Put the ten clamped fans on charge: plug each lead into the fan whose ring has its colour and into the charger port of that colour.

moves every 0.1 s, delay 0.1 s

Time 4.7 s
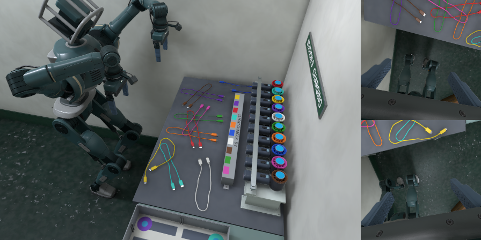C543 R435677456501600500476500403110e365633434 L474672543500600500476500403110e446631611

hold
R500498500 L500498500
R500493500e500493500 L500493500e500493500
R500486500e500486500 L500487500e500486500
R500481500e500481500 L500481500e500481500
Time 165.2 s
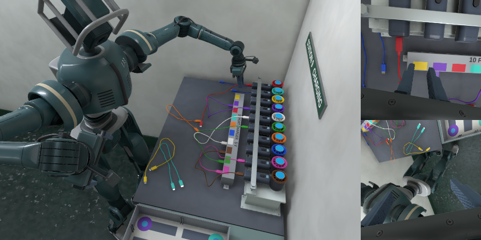C543 R444640357505581559469557424110e372612346 L573722540520597489449501414025e495648574

L441508456500540501500
L441509456500541501500
L441512457499541501500
L441517459499540500500
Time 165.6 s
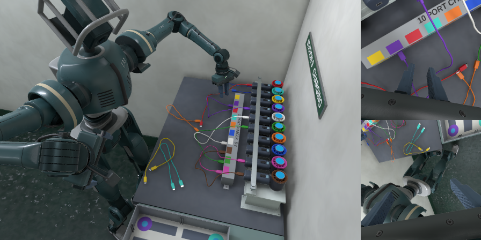C543 R444640357505581559469557424110e372612346 L547726521510597480409500458025e489645579

L443523461500540500500
L451530467500536501500
L464538476500529501500
L479538487499519500500
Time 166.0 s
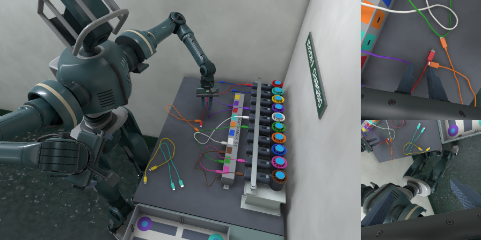C543 R444640357505581559469557424110e372612346 L526738508498597477400500509025e493648576

L491529495499509500500
L498517499500503500500
L500507500
hold
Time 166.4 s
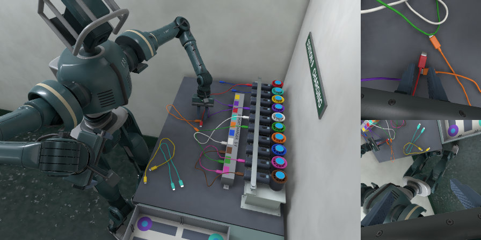C543 R444640357505581559469557424110e372612346 L524747506496597477402500518025e496651574

hold
hold
hold
L501499500
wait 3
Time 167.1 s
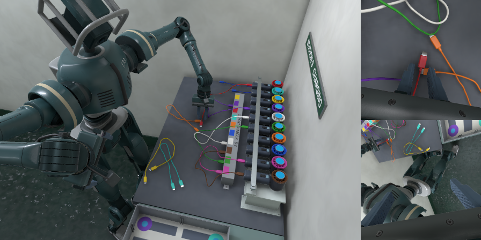C543 R444640357505581559469557424110e372613346 L524747506496597477402500518025e496651574

L499506496501500500493
L498512492501501500500
L497514492501501500500
L498514495501501500500
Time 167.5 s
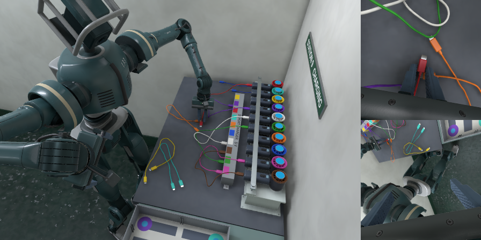C543 R445640357505581559469557424110e372613346 L523751504496598478402500519018e499653571

L499511497
L500507499
L500504501
L500503502500500500482
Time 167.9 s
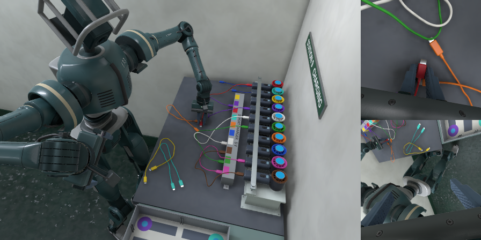C543 R444640357505581559469557424110e372612346 L523754503496598479402500519018e500655570

hold
hold
hold
hold
hold
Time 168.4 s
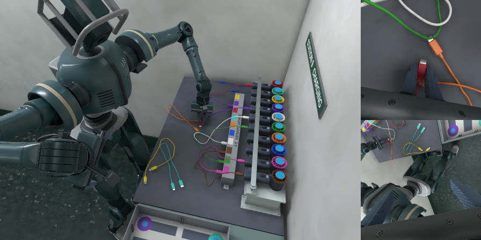C543 R444640357505581559469557424110e372612346 L522754504495598479402499519015e500655570

L501495501
L500486502500499500500
L498470503500495500500
L496457506499488501500
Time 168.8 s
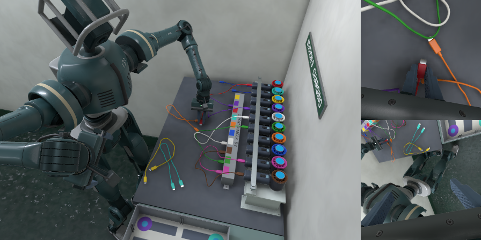C543 R445640357505581559469557424110e372613346 L522748504496598479401500516015e497652573

L497450511498477502500
L501449516497467503500
L516456519496461504500
L533466520495459503500
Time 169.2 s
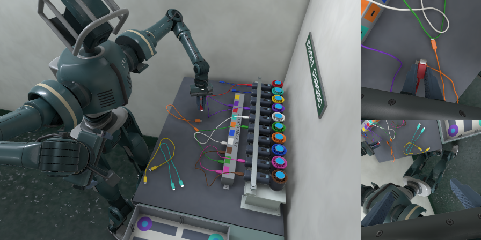C543 R444640357505581559469557424110e372612346 L524727511504597475404496471015e484641581

L548482518495458502500
L555498515495458501500
L555513512495459500500
L549525511495460499500
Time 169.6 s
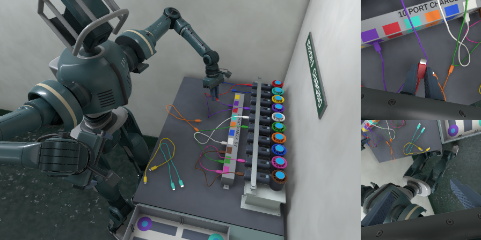C543 R444640357505581559469557424110e372612346 L547725517518595475440490421015e487643579

L534537508496466499500
L519544504497475499500
L509542501499486499500
L504535500500494499500
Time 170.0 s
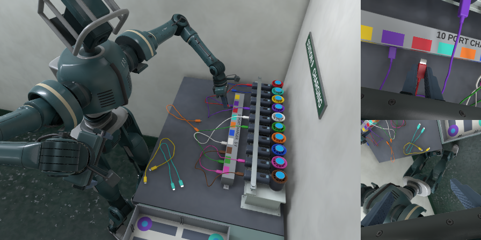C543 R444640357505581559469557424110e372613346 L557741519528594479474487404015e495650574

L502523500
L501514499
hold
L500502500
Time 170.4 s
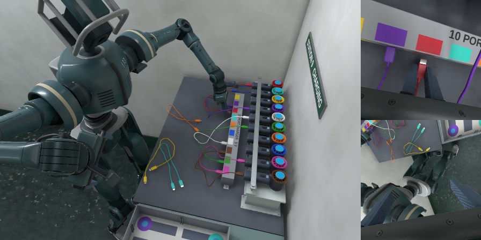C543 R444640357505581559469557424110e372612346 L558748519529594480476487404015e498652572

hold
hold
L503500500
L506500499
L506500499
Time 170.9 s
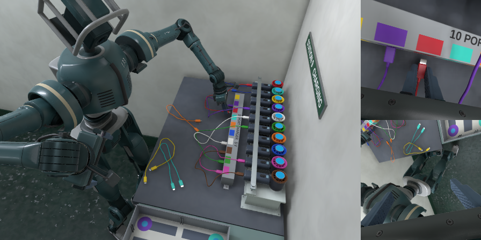C543 R444640357505581559469557424110e372613346 L559748519528594480476487404015e498653572

L505500499
L506500498
L507500498499500499500
L509501498
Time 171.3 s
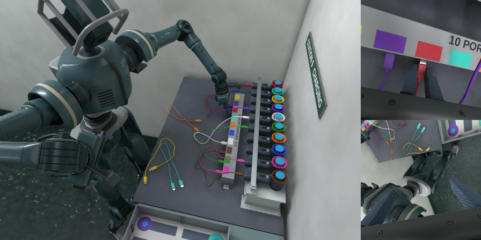C543 R444640357505581559469557424110e372612346 L561748519528594480476487404015e499654571

L511501497
L510501497500500498500
L510501498
hold
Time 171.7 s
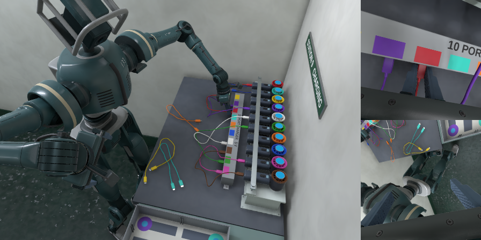C543 R444640357505581559469557424110e372612346 L562748518529594480476487404015e500655570

L510501498
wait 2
L505500499500500499500
L501500500500500500500
L500500500
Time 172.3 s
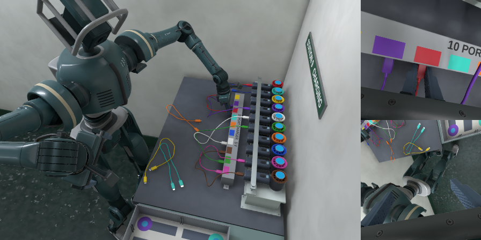C543 R444640357505581559469557424110e372613346 L562748518528594480476487404015e500654570

hold
hold
L500500500500500500510
L500500500500500500507
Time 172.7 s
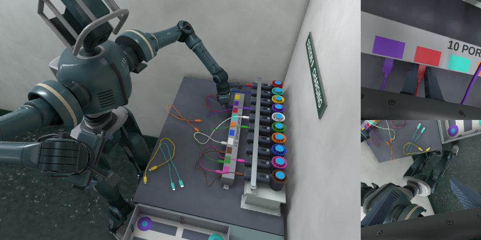C543 R444640357505581559469557424110e372613346 L562748518528594480475487404015e500654570

hold
hold
L498496500
L496487501
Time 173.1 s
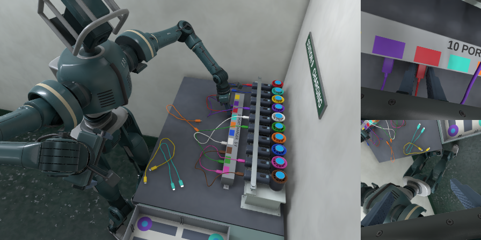C543 R444640357505581559469557424110e372612346 L562748518528594480475487404022e500654570

L491471501500503500500
L485454501501507499500
L476451493502512499500
L466461480503518498500
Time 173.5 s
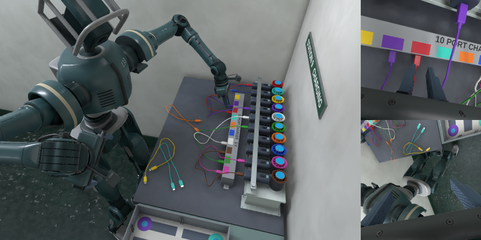C543 R444640357505581559469557424110e372612346 L555731518528594479466489407022e492646577

L457480469504522498500e489494507
L449502464504523498500e497501502
L445517464503523497500e504504498
L443524467503523497500e510507495
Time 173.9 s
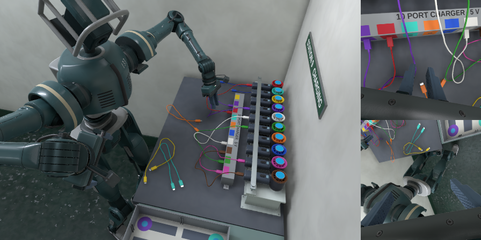C543 R444640357505581559469557424110e372613346 L537728505524594476440495420022e489645578

L449530473502520497500
L462535480501516498500
L476533487501510499500
L489526494501505499500
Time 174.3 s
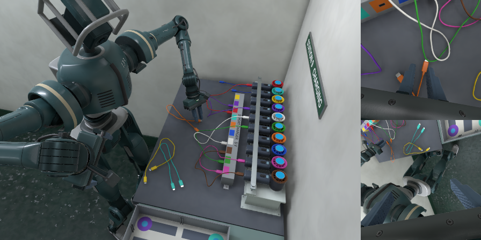C543 R444640357505581559469557424110e372613346 L517743495521594472420500440022e496652574

L497515499
L500506500
hold
hold
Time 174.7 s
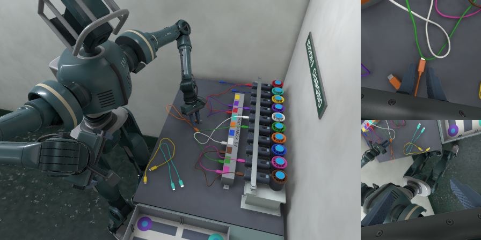C543 R444640357505581559469557424110e372613346 L516747494521594472419500441022e497654573

hold
L501506498
L501512496
L500516496
L500515497500499501500
